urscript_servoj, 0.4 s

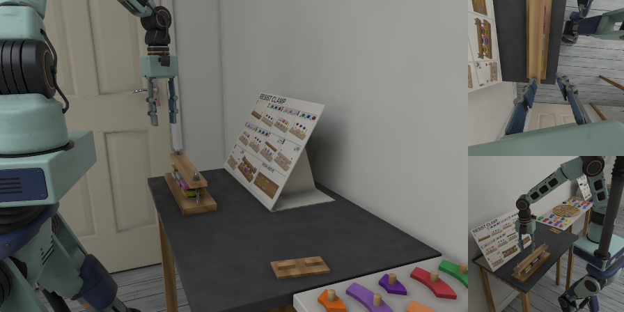R joints -97 27 -44 110 23 53 98, 246 388 217, -1 0 -100, -84 -54 1, 50. Torso joints 380. Base. Camera 355 -714 386, 9 96 -26, 99 -10 -3
servoj([-1.6896, 0.4645, -0.7754, 1.9230, 0.4076, 0.9230, 1.7089])
rq_move(163)
set_torso([0.380])
set_base([0.000, 0.000, 0.0000])

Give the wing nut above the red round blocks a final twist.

halt
